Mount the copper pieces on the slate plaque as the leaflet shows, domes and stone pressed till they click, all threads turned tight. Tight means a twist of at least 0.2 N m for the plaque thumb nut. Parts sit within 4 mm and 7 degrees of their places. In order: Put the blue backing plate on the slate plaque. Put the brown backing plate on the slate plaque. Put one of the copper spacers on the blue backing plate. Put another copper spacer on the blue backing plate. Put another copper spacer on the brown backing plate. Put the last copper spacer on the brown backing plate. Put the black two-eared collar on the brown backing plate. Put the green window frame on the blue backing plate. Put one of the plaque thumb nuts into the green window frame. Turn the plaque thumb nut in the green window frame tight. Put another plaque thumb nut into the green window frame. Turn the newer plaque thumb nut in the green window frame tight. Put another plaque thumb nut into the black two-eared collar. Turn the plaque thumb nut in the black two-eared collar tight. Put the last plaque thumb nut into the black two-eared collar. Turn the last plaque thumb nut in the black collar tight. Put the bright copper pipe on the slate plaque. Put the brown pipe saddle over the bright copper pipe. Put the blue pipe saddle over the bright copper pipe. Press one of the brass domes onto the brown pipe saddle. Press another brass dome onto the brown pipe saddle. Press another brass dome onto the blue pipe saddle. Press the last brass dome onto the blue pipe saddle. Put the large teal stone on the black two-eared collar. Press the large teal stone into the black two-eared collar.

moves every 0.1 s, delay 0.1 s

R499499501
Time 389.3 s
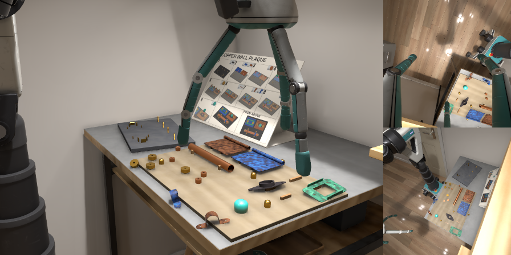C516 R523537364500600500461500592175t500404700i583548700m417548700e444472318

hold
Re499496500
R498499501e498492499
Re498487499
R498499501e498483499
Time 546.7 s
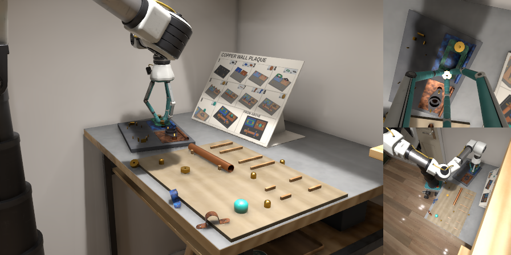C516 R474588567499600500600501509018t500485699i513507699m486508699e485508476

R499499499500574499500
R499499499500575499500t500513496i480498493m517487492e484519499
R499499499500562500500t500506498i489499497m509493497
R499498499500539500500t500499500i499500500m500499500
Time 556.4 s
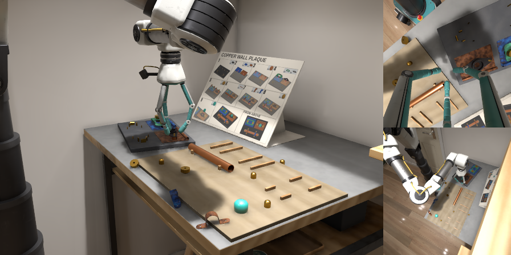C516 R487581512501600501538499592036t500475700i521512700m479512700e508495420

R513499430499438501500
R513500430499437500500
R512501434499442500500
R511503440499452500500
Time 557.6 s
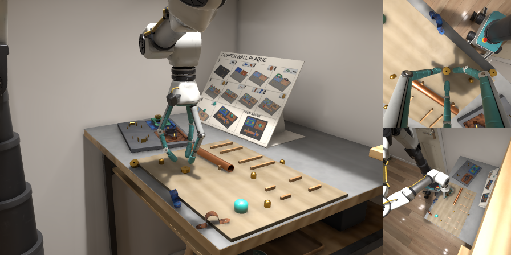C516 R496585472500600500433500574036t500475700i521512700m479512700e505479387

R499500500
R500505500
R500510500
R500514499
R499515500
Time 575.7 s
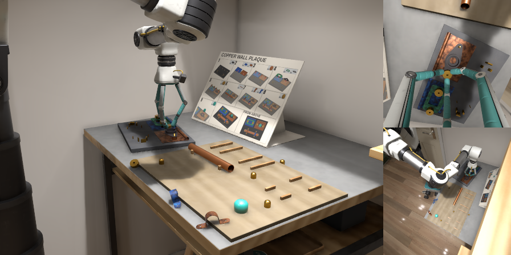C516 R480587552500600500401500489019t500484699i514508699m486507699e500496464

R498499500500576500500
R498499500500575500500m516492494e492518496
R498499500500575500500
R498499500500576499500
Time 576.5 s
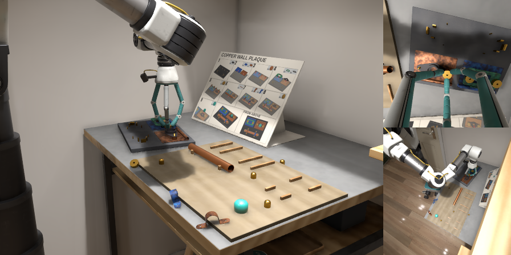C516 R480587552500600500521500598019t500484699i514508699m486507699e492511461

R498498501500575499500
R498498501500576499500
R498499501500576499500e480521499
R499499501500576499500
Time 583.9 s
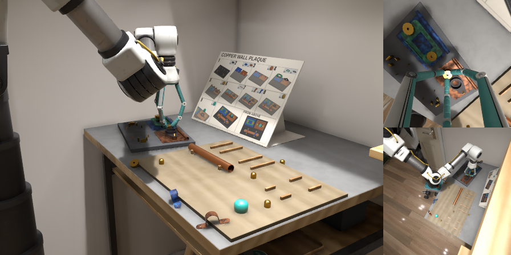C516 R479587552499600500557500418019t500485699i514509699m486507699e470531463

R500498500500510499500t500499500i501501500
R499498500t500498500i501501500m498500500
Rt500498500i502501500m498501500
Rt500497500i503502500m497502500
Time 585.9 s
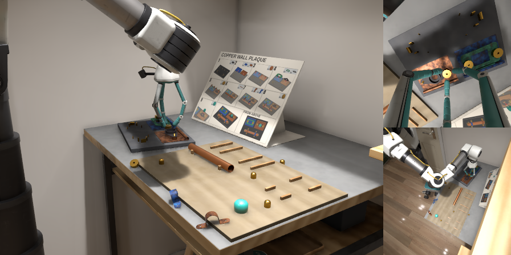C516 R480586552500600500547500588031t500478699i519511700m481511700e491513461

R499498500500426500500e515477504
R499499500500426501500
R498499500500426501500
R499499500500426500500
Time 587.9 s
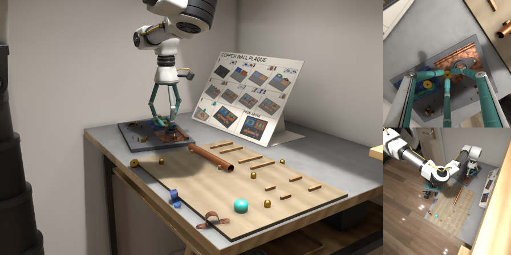C516 R480587552500600500423500437019t500485699i515508700m487508699e500494465

R498500499500575500500t500514496i481491493m516491494
R498500499500574500500t500515495i480490492m517490493
R498500500500574500500i478489491m519490492e493517496
R498500500500574500500t500517494i477488491m520489492
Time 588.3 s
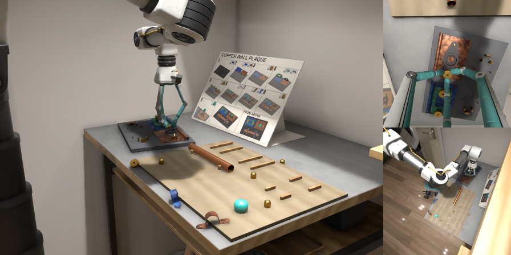C516 R480587552500600500402500519018t500485699i515508699m486507699e498500463

R497500500500575500500i476487490m522488491
R497500500500575500500
R497500500500575500500
R497500501500574499500
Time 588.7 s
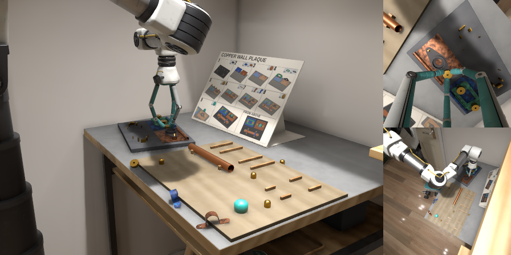C516 R480587552500600500452500588018t500485699i515508699m487507699e495507462

R497499501500574499500e487519498
R498499501500574500500
R498499501500575500500
R498500501500575500500
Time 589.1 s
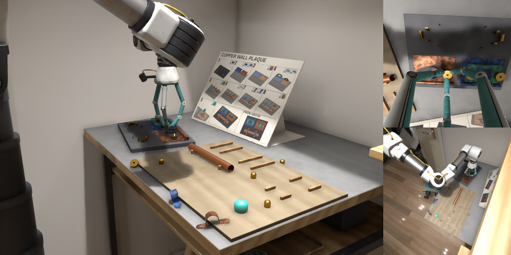C516 R480587552500600500525500597018t500485699i515508699m487507699e492511461

R498500502500575499500
R498499502500574499500e480522500
R499499502501574499500
R499499502501575499500
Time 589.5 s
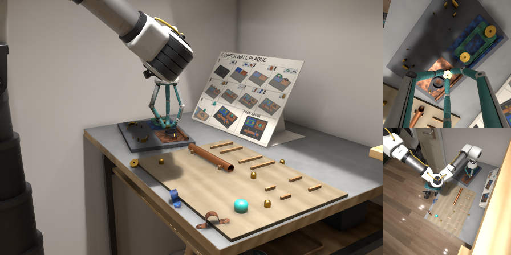C516 R479587552500600499594501533018t500485699i515507699m487508699e483521461

R499499502500575499500e474522502
R499499502500575499500
R500499502500575499500i475490490m520487491
R500499501500575499500e469520506
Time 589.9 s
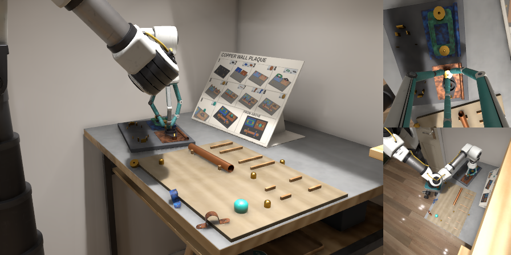C516 R479587552499600500591500458018t500486699i516507699m488509699e476527462

R501499501500562499500t500509497i486495496m509492496
R500498500500538499500t500499500i500503501m499497500
R499497499500517499500i501505501m497496500
R499498499t500498500i501507500m496496500
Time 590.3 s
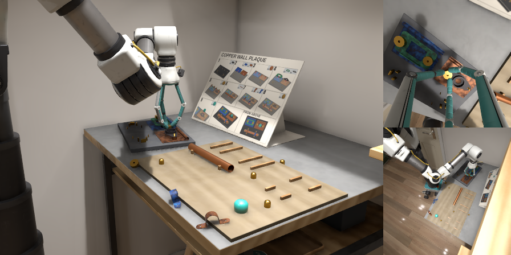C516 R479587552500600500540500409019t500486699i516501699m490514699e467533464

Rt500498500i501505500m497497500
Rt500498500i502502500m497499500
Rt500497500i503501500m496500500
Ri502501500
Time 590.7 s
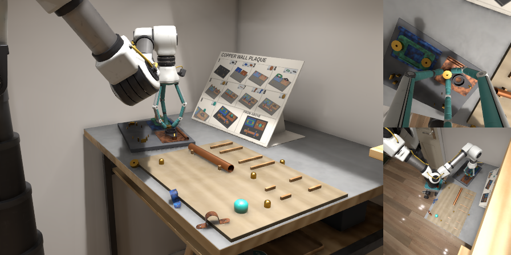C516 R480587552500600500536500407026t500482699i518508699m484511699e467533463

R499498500500496500500i501501500
R499496500500477500500t500499500i500502500m499500500
R499493500500455500500t500499500m499499500e524486496
R499494500500439500500e531480495
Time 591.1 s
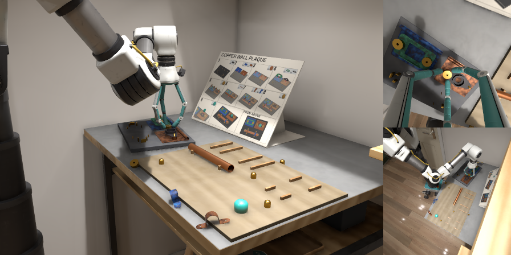C516 R480587552500600500543500410030t500480699i520509699m482512699e468533463

R499496500500432500500t500499500e532478495
R499498499500430500500e530478495
R499499499500429500500
R499499499500429501500
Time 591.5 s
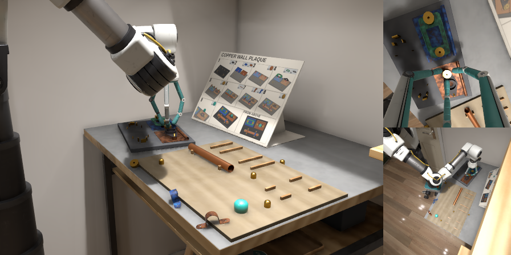C516 R480586552501600500596499473031t500478699i519511699m481511699e480524461

R498499500499429501500
R499499500499430501500e523476500
R499499500500429501500
R499501499500429501500
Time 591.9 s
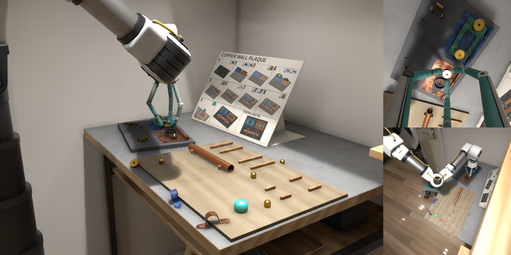C516 R480586552501600499585500553031t500478699i519511699m481511699e487517461

R499503499500433500500
R498504499500452500500
R498504500
hold
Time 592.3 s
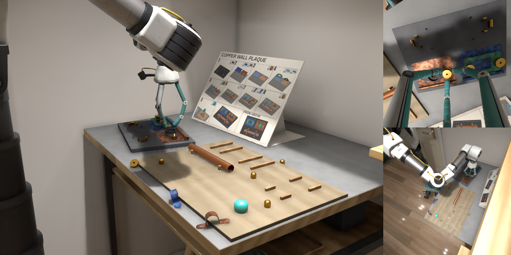C516 R480587552501600500535500594031t500478699i519511699m481511699e491512461

hold
hold
R499499500
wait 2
Rt500505500i495498500m504498500
Rt500510500i490495500m509495500
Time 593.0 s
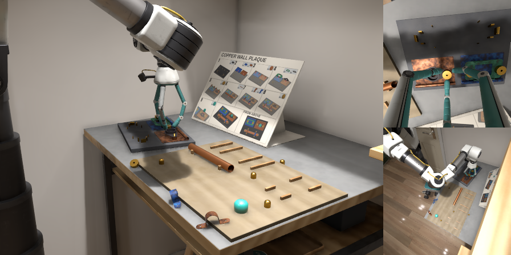C516 R480588552500600500527500596031t500478699i519511699m481511699e491512461

Rt500505499i493496498m507496498
Rt500513495i483490493m517490493
Rt500521491i473485487m528484487
Rt500523491i472484486m529482486
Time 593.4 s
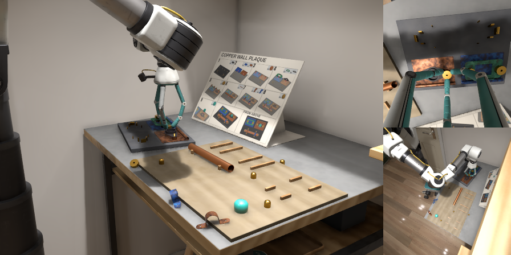C516 R480588552500600500527500596020t500483699i514508699m486509699e491512461

hold
Rt500514495i481488492m518486492
R499498500500503500500i482488492
R499498500500508500500
R499498500500513500500
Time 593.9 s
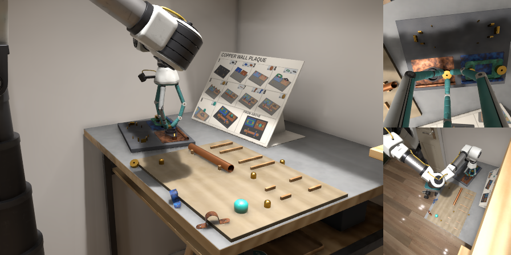C516 R480588552500600500530500595019t500484698i513507698m487509699e491513461

R498498500500516500500e498502500
R498498500500518500500t500518494i478488491m520484491
R498498500500518500500t500520493i474487489m522481489
R498498500500518500500t500523492i470487487m523478487
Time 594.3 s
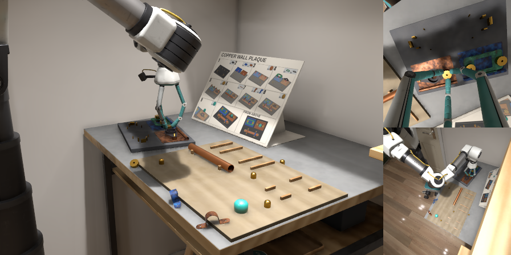C516 R480588552500600500548500588019t500484698i515505699m489510698e490514461

R497498500500517500500m522477487
R497498501500515500500i469488486
R497498501500512500500t500521492i468489486m523481488
R498498501500509499500i468488486m525483488
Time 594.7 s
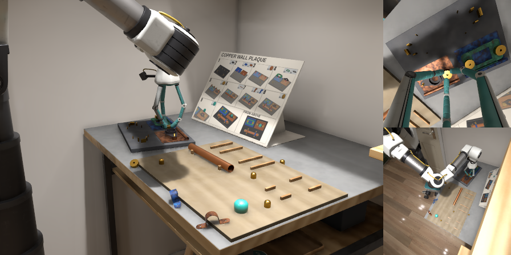C516 R480588552500600500563500578018t500485698i515506699m487505698e489515461

R498498501500507499500
R498498501500506500500m526485488
R498498501500506500500
R498498502500506500500
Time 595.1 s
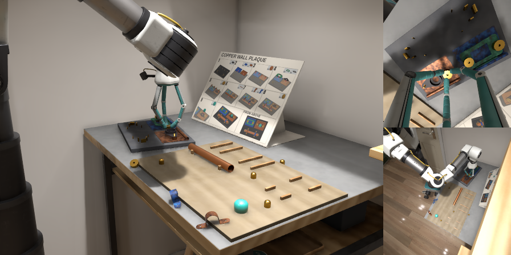C516 R480588552500600499569500573018t500485698i515506699m487506698e488516461

R498498502500506500500
R498498502501507500500
R498498502501507500500
R498498502500506500500
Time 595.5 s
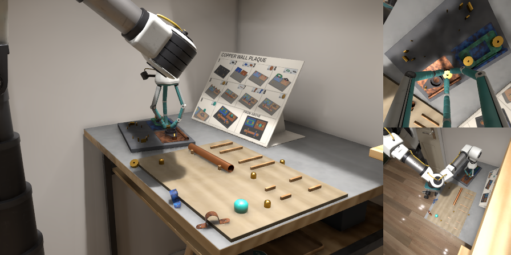C516 R480588552500600500573500568018t500485698i515506699m487506698e488517461

R498498502500506500500i467490486
R498498502500506500500
R498498502500506499500
R498498502500506499500
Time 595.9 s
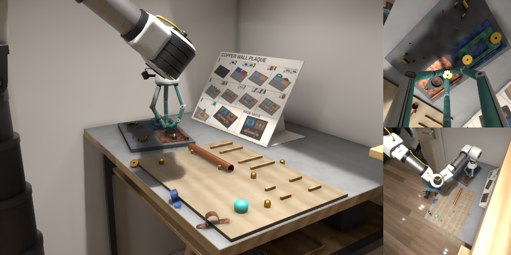C516 R480588552500600499578500562018t500485698i516506699m488506698e487517461

R498498502500506500500
R498498502501506500500
R498498502501506500500i466491486m525484488
R498498502501509500500
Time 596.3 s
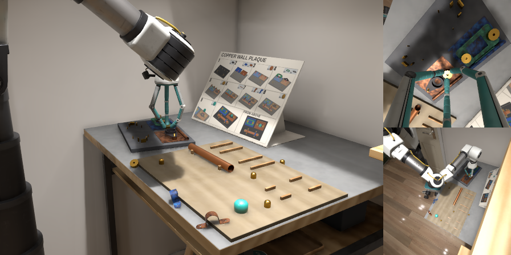C516 R480588552500600499582500558018t500485698i516506699m488507698e486518461

R498498502500512500500e499501500
R498498502500515500500
R498498502500517500500
R498498502500518500500
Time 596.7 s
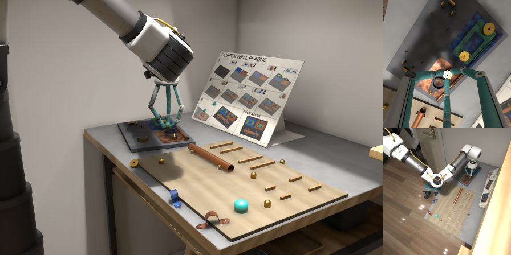C516 R480588552500600499590500544018t500485698i516506699m488507698e485519461

R499498502500518499500t501520493i465491485
R499498502500515499500
hold
R499498502501505500500t501520493i464493485m524481488
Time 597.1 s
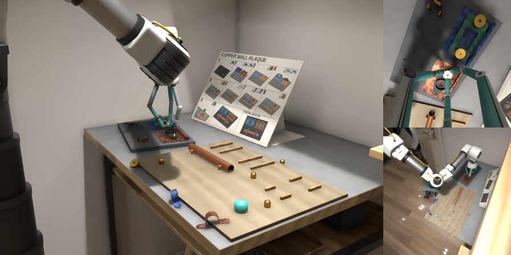C516 R479588552500600499596500528018t500486698i515505698m487509699e484521461

Rt501519493m526480487
hold
Rt501519493i466495486m527480486
Rt501514495i474496490m521484490
R500498500t500505498i491499497m507495497
R500497500t500499500i501500500m499500500
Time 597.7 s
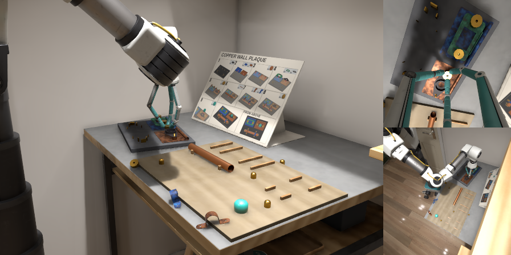C516 R479588552500600500596500527018t500485698i514505698m486509699e484521461

Rt500499500i501501500m499501500
R500496500t500499500i501502500m499501500
R499495500t500499500i501502500m498501500
R499495500i501501500
